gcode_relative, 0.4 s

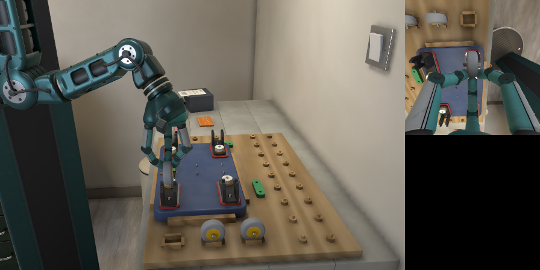R 303 209 958, 0 0 -100, -90 -43 0, 8, tips 0 -16 151, 14 8 151, -4 2 146. Base. Camera 922 -137 1323, -75 53 -40, 59 81 -1

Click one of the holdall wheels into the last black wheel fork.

G91 G1 X-2.5 Y1.0 Z0.0 A0.1 B-0.1 C1.4 S0.0
M100 (thumb) 0.0 -6.3 4.5
M100 (index) 7.5 3.6 7.2
M100 (middle) -5.1 3.4 2.7
